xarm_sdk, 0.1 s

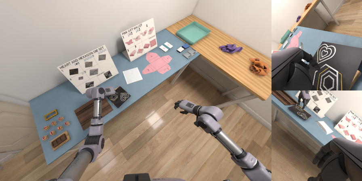R 350 -341 137, 0 0 -100, 77 64 0, 30, tips 15 24 125, 22 69 125, 5 70 125, -13 70 122, -33 70 109. L 536 192 50, 17 4 -99, -35 94 -2, 35, tips 15 -12 124, 23 -80 126, 5 -44 67, -12 -41 60, -27 -38 54. Base. Head -3 66. Camera 220 -3 831, 41 -2 -91, -5 -100 0
right.set_servo_cartesian([350.2, -340.8, 137.4, -180.0, 0.0, 130.0])
right.set_gripper_position(267)
right.move_thumb(15.4, 24.4, 124.8)
right.move_index(22.5, 69.5, 125.3)
right.move_middle(5.0, 69.6, 125.4)
right.move_ring(-12.8, 69.8, 121.6)
right.move_little(-32.9, 70.1, 109.4)
left.set_servo_cartesian([535.6, 191.8, 49.6, -178.8, 9.8, -159.4])
left.set_gripper_position(313)
left.move_thumb(14.8, -11.5, 124.5)
left.move_index(23.5, -79.8, 125.8)
left.move_middle(5.0, -43.9, 67.2)
left.move_ring(-11.5, -41.2, 59.9)
left.move_little(-27.3, -38.5, 53.8)
base.move(0.0, 0.0, 0.0)
head.move(-3.0, 65.9)

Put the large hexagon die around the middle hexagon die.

right.set_servo_cartesian([350.0, -340.7, 137.3, -180.0, 0.0, 130.0])
right.move_thumb(15.5, 24.4, 124.8)
right.move_index(22.7, 70.1, 126.0)
right.move_ring(-13.0, 69.9, 121.6)
right.move_little(-33.2, 70.7, 109.7)
left.set_servo_cartesian([535.6, 191.7, 42.6, -178.8, 9.8, -159.4])
left.set_gripper_position(182)
left.move_thumb(15.7, -16.5, 124.3)
left.move_index(23.5, -74.3, 125.4)
left.move_middle(5.0, -43.9, 67.1)
left.move_ring(-11.4, -41.3, 59.8)
left.move_little(-27.1, -38.6, 53.7)
base.move(0.0, -0.1, 0.0)
head.move(-3.1, 65.9)
